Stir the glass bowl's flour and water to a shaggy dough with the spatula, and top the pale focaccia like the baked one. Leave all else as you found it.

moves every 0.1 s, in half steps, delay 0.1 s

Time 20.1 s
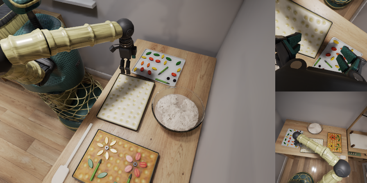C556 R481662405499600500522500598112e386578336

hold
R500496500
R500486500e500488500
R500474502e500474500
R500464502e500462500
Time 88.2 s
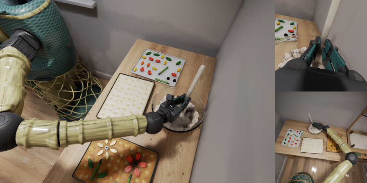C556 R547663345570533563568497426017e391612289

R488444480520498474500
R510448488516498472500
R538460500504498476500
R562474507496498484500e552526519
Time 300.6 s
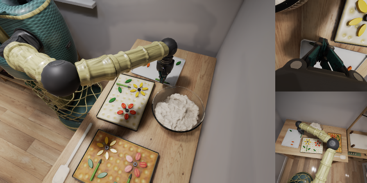C556 R530685397499600498411500546000e437595330

R496528504e508516502
R498518502
R500506500
hold
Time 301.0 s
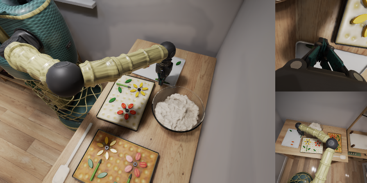C556 R529690397498600496411500547000e438598330

hold
hold
hold
hold
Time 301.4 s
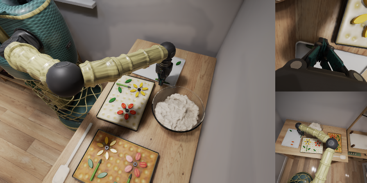C556 R529690397498600497412500547000e438598330

R500502500
hold
R500502500
R500502504
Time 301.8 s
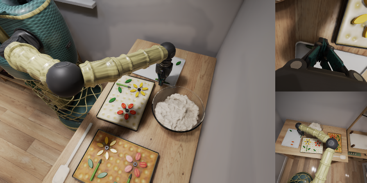C556 R529691397498600497412500547000e438598330

R504502510
R506504514
R506504516
R506504516
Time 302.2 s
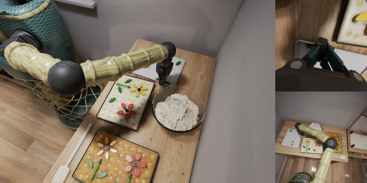C556 R530691399498600497412500547000e440598332

R508502514
R508502514
R508502514
R506502514
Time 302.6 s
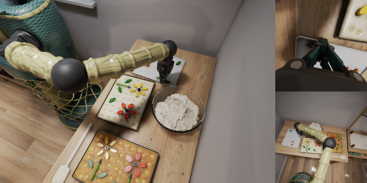C556 R532691402498600497412500547000e442598335

R506502514
R506502512
hold
hold
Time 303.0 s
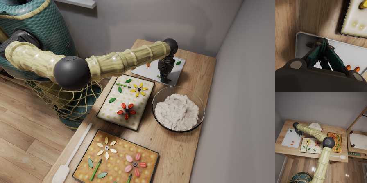C556 R533691404498600497411500547000e443598337

hold
hold
R500484500500506500500
R502472500500516500500
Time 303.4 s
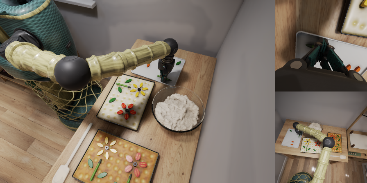C556 R533691405498600497411500547000e443598337

R504474500500536498500
R506486500500552498500e498486506
R508492500500558498500e500490506
R506496500500560498500e500490506
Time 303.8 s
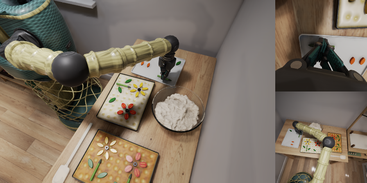C556 R534686405498600497426501567000e442594338

R506496500500560498500
R506496500502560498500
R506496500502558498500e500488508
R506496500500558498500
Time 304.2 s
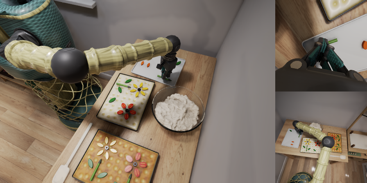C556 R535686404498600499464501593000e442591340

R506496500500560500500
R508494500502560498500e500488508
R508496500502560498500e500490506
R506496498500556498500e500486510
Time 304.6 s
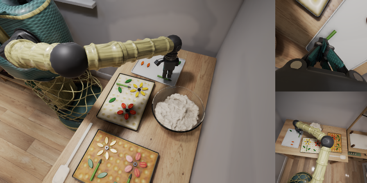C556 R537685404499600500514500599000e442587342

R506496500500548498500
R502498502500536498500
R502498500500520500500
hold
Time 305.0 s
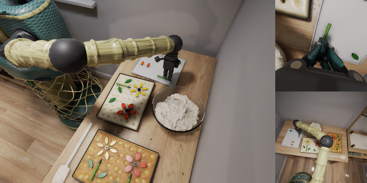C556 R538684404500600500545500589000e442585345

hold
R498500500500500500500
hold
hold
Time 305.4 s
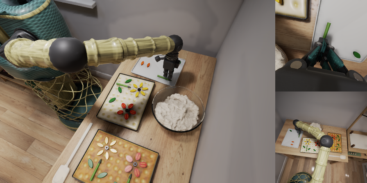C556 R538684404500600500546500589000e442585344

hold
hold
hold
R500500502500500500522
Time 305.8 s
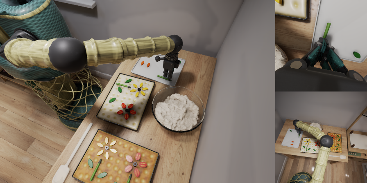C556 R538684404500600500546500589000e442585344

hold
hold
hold
hold
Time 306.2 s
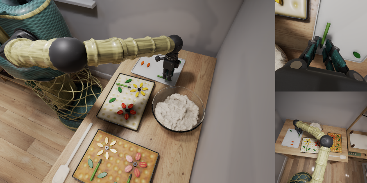C556 R538684404500600500546500589022e442585345

R496506504500498500500
R492518512500496500500
R492526514
R496530510500498500500e508516500
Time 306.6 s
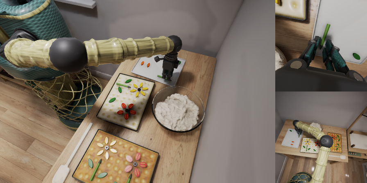C556 R537686405500600500545500589022e443585345

R498530504e506518496
R498528502e506516498
R500518500
R500506502
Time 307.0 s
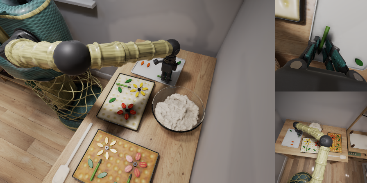C556 R537693406499600500544500590022e444589345

hold
hold
hold
R500502500500500498490
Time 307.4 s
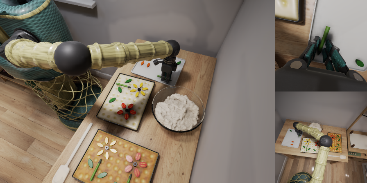C556 R537693406500600500544500590022e444589345

R500502500500500500490
R500502500500500500488
hold
hold
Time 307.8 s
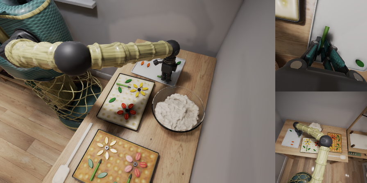C556 R537693406500600500544500590012e444589345

R500486502
R500466502
R484446490
R462436476500498500500e458462464
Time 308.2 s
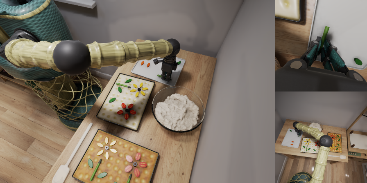C556 R537690406500600500544500590012e444587345

R434448457e439464441
R409474439500496500500e427470425
R397490431e417476417
R395492431500496502500e411482417
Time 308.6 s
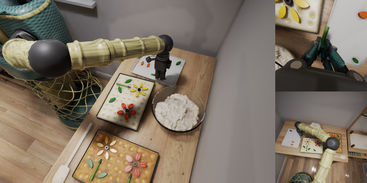C556 R521680395501600500542500591012e426577328

R393494431500494502500e409488421
R395498431500494502500e405494423
R393502429500496502500e403502425
R393502429500496502500e399508427
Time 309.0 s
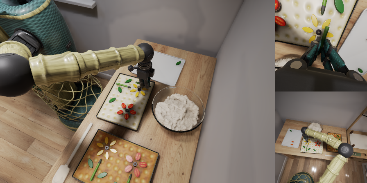C556 R498679380501600500539499592012e405576311

R393504429498496502500e393516429
R393506429498496502500e391524433
R399510433500496502500e393532439
R409514439500496502500e397536445
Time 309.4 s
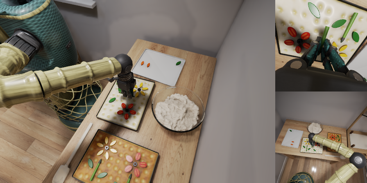C556 R475680365501600500536499593012e380581295

R427514453e420536459
R450510467498498502500e444528473
R472506482
hold
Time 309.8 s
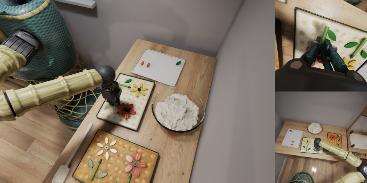C556 R461682355501600500534499594012e367587288

hold
R500500500500500502500
hold
hold
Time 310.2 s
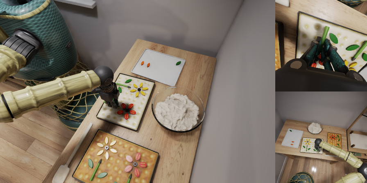C556 R460682355500600500534500594012e367587288

R500510502
R500522502
R500526500
R500524500
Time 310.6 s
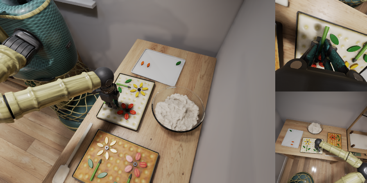C556 R460686355500600500534500594012e368588288

R500514502
hold
hold
hold
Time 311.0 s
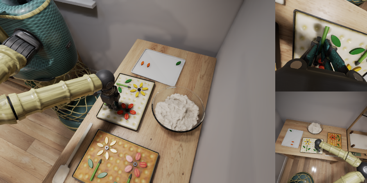C556 R460688355500600500534500594012e369588289

hold
R500500500500500500506
hold
hold
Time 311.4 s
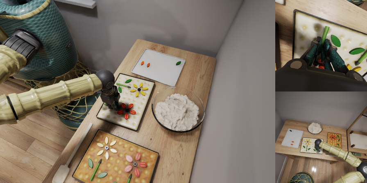C556 R460688355500600500534500594012e369588289

hold
hold
R502484502
R504464504e492492502
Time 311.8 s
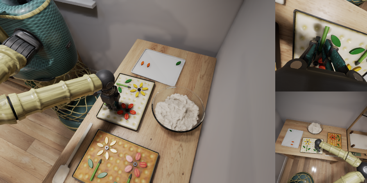C556 R460688355500600500534500594017e369588289

R528458524500492500500e524478516
R559466549500484502500e572462537
R585480569500480502500e605458553
R597492577500476502500e619466563
